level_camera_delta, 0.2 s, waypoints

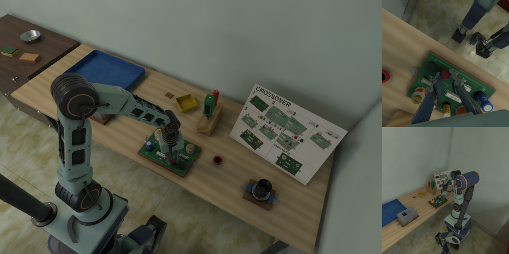R -74 955 529, 0 100 0, -96 0 -29, 23. Base. Camera 1010, 1 80 60, 100 -1 0

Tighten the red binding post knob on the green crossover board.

R501500499499553499477
